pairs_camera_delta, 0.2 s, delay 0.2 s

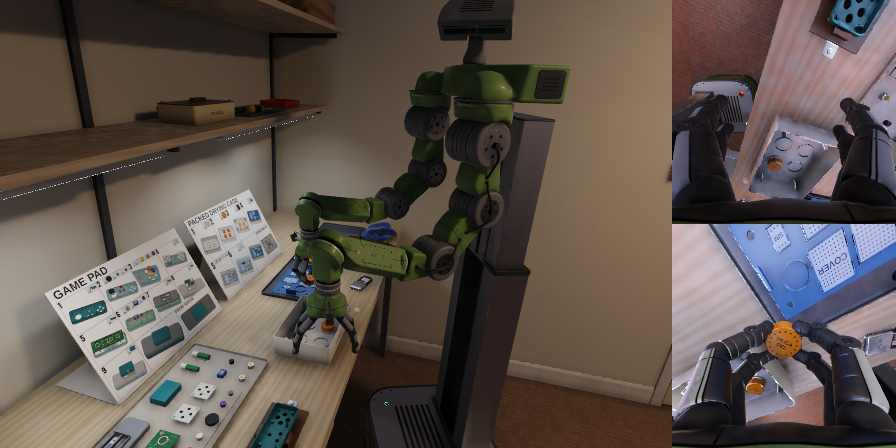R -89 180 1330, -3 93 37, 70 -25 67, 19, tips 19 -18 145, 18 17 146, -18 17 146, -18 -18 146. L -26 291 967, -4 93 36, -100 -1 -8, 125, tips 18 71 147, 18 -70 147, -18 -70 147, -18 71 147. Base. Camera 730, 3 -93 -35

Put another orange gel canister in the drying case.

R: position x=+5 y=+38 z=-109 rotation rx=-0.5 ry=-8.1 rz=-3.2 grip=-15 thumb thumb_x=-1 thumb_y=+11 thumb_z=-5 index index_x=+1 index_y=-17 index_z=-7 middle middle_x=+1 middle_y=-16 middle_z=-6 ring ring_x=+1 ring_y=+17 ring_z=-6 | L: position x=+0 y=+0 z=+0 grip=+1 index index_x=+0 index_y=+0 index_z=+0 middle middle_x=+0 middle_y=+0 middle_z=+0 ring ring_x=+0 ring_y=-1 ring_z=+0 | base forward=+0 left=+0 turn_left=+0.0
